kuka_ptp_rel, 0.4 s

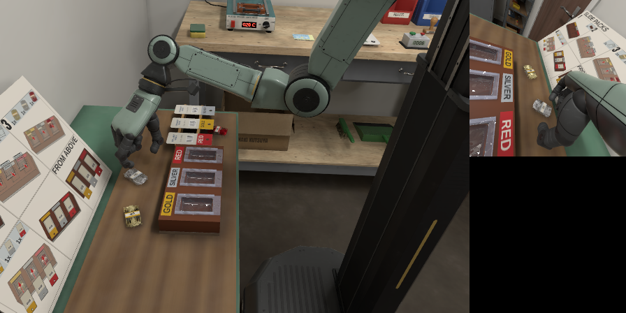R joints 11 12 91 33 -88 -63, 586 24 60, -1 0 -100, 57 82 -1, 36, tips 19 18 137, 20 94 138, 8 52 90, -13 49 80. Torso joints 743. Base. Camera 357 719 613, 0 -80 -61, -100 -4 5

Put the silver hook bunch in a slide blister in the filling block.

PTP_REL {A1 -2.07, A2 2.37, A3 -5.30, A4 -0.23, A5 2.61, A6 -0.79}
GRIP(36.3)
